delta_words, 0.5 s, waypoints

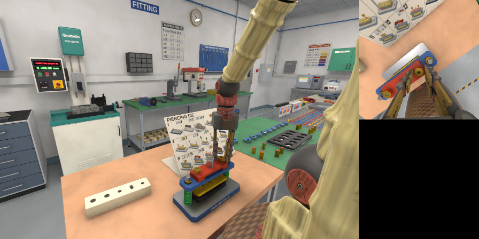R 174 331 584, 0 100 -1, 100 0 3, 34. Base. Camera 496, 0 29 96, 100 -1 0

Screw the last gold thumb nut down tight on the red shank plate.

R near 1 close 34
